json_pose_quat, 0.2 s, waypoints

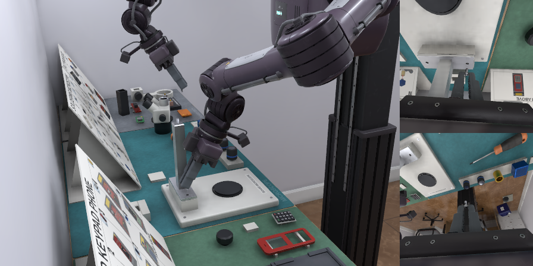R 380 -144 261, -49 13 -86, -26 -97 0, 8. L 452 94 93, 49 -4 -87, 9 100 0, 8. Base. Camera 686 956 595, -28 -88 -39, -95 32 -4
{"right": {"position": [0.380, -0.144, 0.261], "rotation": [0.034, -0.956, 0.127, 0.263], "gripper": 0.008}, "left": {"position": [0.452, 0.094, 0.093], "rotation": [0.256, 0.043, 0.966, -0.010], "gripper": 0.008}, "base": [0.000, 0.000, 0.000]}

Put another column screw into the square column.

{"right": {"position": [0.413, -0.118, 0.235], "rotation": [0.035, -0.957, 0.126, 0.257], "gripper": 0.000}, "left": {"position": [0.451, 0.095, 0.091], "rotation": [0.258, 0.043, 0.965, -0.011], "gripper": 0.000}}
